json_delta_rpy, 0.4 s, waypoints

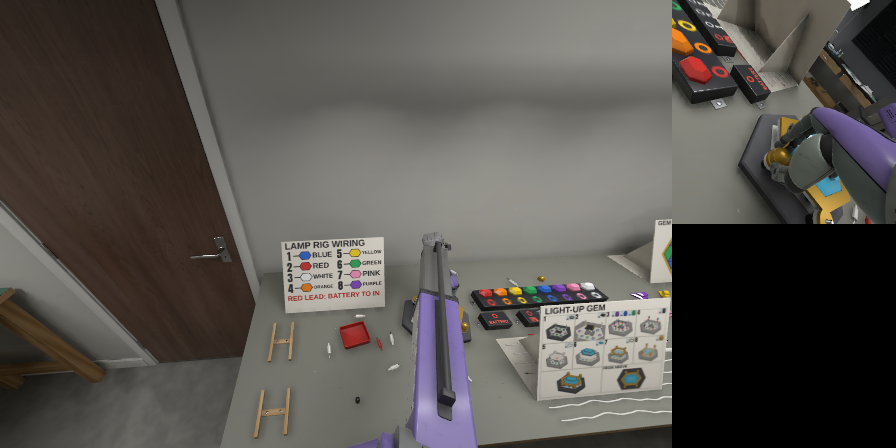R 531 -412 938, -1 0 -100, -97 -23 1, 18, tips 15 31 122, 24 64 123, 6 64 123, -8 28 65, -17 31 56. Base. Camera 43 151 1703, 80 -17 -57, -21 -98 0

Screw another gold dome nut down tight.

{"arm": {"position": {"x": -0.9, "y": 0.9, "z": 0.9}, "rotation": {"roll": 0.5, "pitch": -0.2, "yaw": 29.0}, "grip": 0.23, "thumb": {"thumb_x": 0.1, "thumb_y": -2.2, "thumb_z": 0.4}, "index": {"index_x": 0.1, "index_y": 2.3, "index_z": 0.1}, "middle": {"middle_x": -0.1, "middle_y": 2.5, "middle_z": -0.1}, "ring": {"ring_x": -0.1, "ring_y": 0.5, "ring_z": 0.4}, "little": {"little_x": -0.1, "little_y": 0.8, "little_z": -0.1}}, "base": {"forward": -0.1, "left": 0.1, "turn_left": 0.0}}
